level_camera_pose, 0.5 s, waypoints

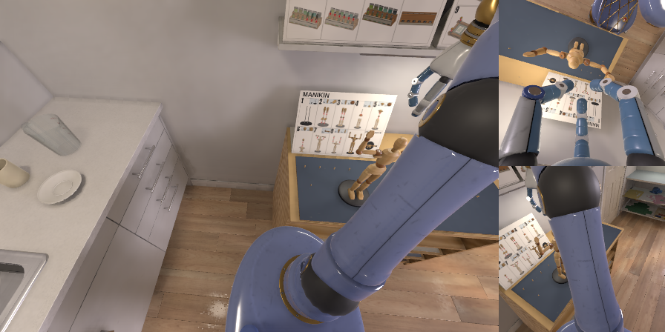R 434 320 403, 0 100 -2, -96 1 29, 30, tips 0 -23 146, 20 11 146, -20 11 146. Base. Camera 790, 0 82 57, 100 0 0
R609580351500600498404501529030t500500500i500500500m500500500 B500500500

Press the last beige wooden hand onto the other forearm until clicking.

R615579351500600500417500555029
